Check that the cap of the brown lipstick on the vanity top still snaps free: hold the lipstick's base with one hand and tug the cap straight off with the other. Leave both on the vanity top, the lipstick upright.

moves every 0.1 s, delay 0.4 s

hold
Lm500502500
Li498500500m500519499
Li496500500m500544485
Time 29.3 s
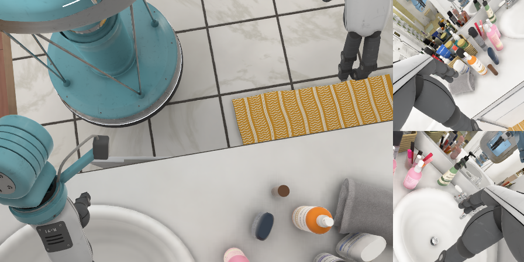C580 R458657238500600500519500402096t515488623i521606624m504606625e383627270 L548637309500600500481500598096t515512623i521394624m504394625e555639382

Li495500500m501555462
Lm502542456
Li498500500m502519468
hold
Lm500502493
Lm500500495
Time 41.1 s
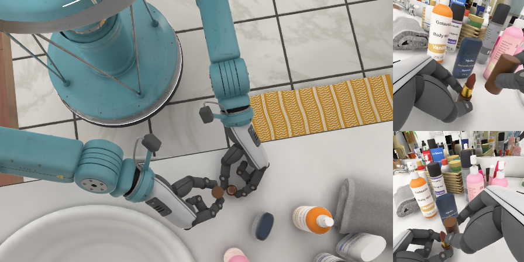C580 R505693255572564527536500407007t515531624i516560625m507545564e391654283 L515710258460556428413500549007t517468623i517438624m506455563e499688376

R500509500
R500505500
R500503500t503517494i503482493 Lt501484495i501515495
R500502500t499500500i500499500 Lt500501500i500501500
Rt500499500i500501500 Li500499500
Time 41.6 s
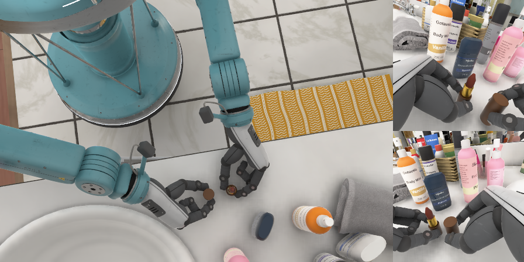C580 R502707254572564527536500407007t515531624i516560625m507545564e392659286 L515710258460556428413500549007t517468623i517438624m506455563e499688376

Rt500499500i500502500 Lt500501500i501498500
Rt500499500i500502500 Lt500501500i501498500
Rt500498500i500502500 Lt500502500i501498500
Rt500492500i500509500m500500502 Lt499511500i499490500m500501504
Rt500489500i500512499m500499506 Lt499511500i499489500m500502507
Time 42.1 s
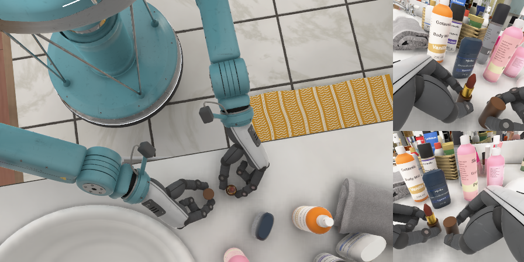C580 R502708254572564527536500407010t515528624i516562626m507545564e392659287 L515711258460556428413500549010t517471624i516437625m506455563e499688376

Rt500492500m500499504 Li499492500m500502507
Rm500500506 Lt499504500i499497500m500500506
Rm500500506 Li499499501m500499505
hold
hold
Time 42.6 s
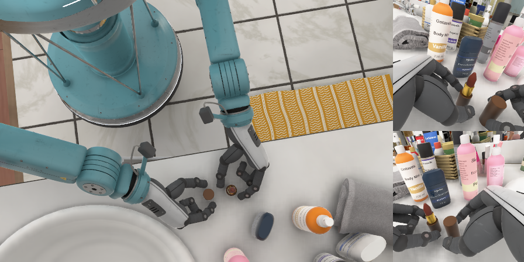C580 R502708254572564527536500407018t515524624i516568626m507545565e392659287 L515711258460556428413500549018t516476624i517430625m506456565e499688376

hold
hold
R498498499t500494500i499506500 L501498503t500505501i500495500
R495495498t500490500i499510500 L503495506t500509501i500490500
R489489495e486494490 L507489512t500509500e511495513
R485483494 L509483516
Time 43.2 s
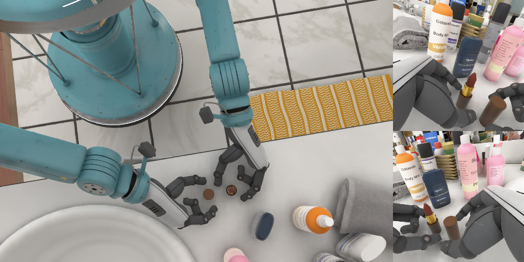C580 R502708254572564527536500407027t515518624i516576625m507544574e392659287 L515711258460556428413500549028t515483624i515424626m506456574e499688376

R484476493 L510476519
R484473494 L510472520
R486471494 L510470518
R489472496 L509471516
R493478497 L506476511
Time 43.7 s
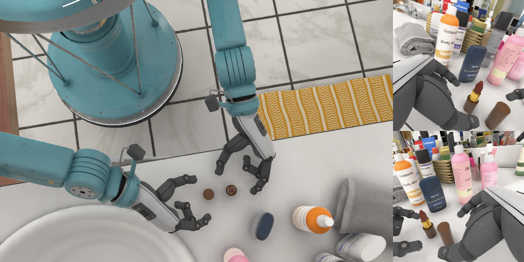C580 R498704252572564527536500407041t515508624i515585625m507544574e387658284 L517707262460556428413500549041t515492624i515415626m506456574e503687381

R496486499 L503485506
R498493499 L501493502
hold
hold
L500500500
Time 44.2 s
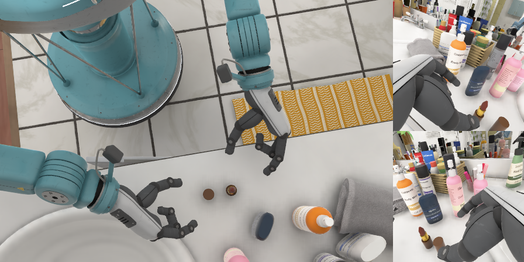C580 R491690250572564527536500407042t515508624i515586625m507544574e378652278 L522692271460556428413500549042t515492624i515414626m506456574e509683388

hold
hold
hold
hold
hold
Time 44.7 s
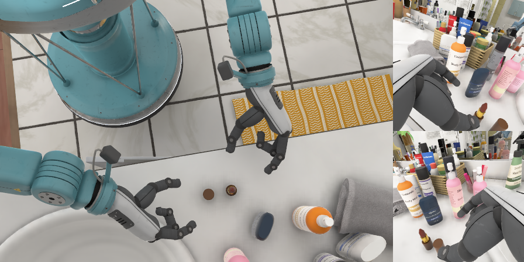C580 R491689250572564527536500407042t515508624i515586625m507544574e377652278 L522691272460556428413500549042t515492624i515414626m506456574e510683389

hold
hold
hold
hold
hold
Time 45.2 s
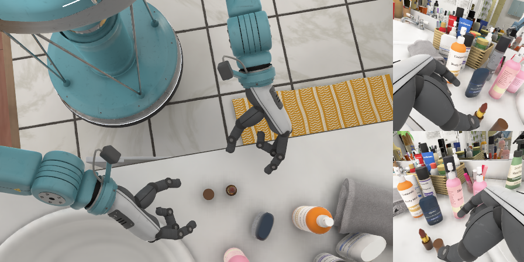C580 R491689250572564527536500407042t515508624i515586625m507544574e377652278 L522691272460556428413500549042t515492624i515414626m506456574e510683389

done
